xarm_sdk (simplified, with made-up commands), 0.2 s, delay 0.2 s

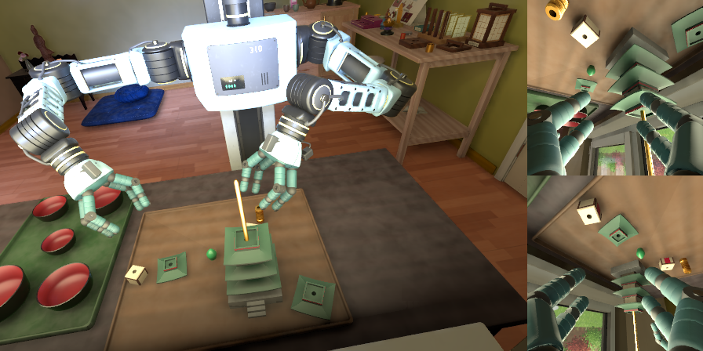R 500 -304 169, 36 50 -79, -82 58 0, 64, tips 18 -40 131, 19 40 131, -19 40 131, -19 -39 131. L 518 -23 185, 30 -54 -79, 87 49 1, 53, tips 18 35 131, 19 -35 131, -19 -34 131, -19 34 131. Base. Camera 943 -47 567, -78 6 -62, 14 99 -8
right.set_servo_cartesian([500.1, -303.8, 169.4, -179.8, 38.3, -125.0])
right.set_gripper_position(487)
right.move_thumb(18.1, -40.0, 131.3)
right.move_index(18.6, 40.2, 131.2)
right.move_middle(-18.6, 39.6, 130.9)
right.move_ring(-18.6, -39.4, 130.7)
left.set_servo_cartesian([518.2, -23.0, 184.7, 179.6, 38.1, 118.8])
left.set_gripper_position(404)
left.move_thumb(18.3, 34.6, 131.2)
left.move_index(18.6, -34.7, 131.3)
left.move_middle(-18.6, -33.6, 131.0)
left.move_ring(-18.6, 33.6, 130.9)
base.move(0.0, 0.0, 0.0)

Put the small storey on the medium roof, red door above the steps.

right.set_servo_cartesian([500.2, -303.8, 169.5, -179.7, 38.2, -125.0])
right.set_gripper_position(481)
right.move_thumb(18.1, -39.8, 131.3)
right.move_index(18.6, 39.4, 131.2)
right.move_middle(-18.6, 39.1, 131.0)
right.move_ring(-18.6, -39.3, 130.6)
left.set_servo_cartesian([497.7, -31.9, 151.8, 179.6, 38.0, 98.4])
left.set_gripper_position(402)
left.move_thumb(18.3, 34.9, 131.2)
left.move_index(18.6, -34.4, 131.3)
left.move_middle(-18.6, -33.9, 131.0)
left.move_ring(-18.6, 34.0, 130.9)
